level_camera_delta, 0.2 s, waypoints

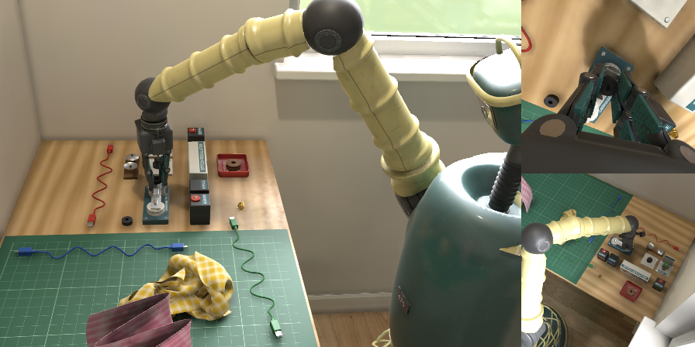R -214 808 1200, 0 100 0, 93 0 35, 22. Base. Camera 877, 4 54 84, 100 -7 0

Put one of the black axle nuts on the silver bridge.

R501502500500500500491 B500500500
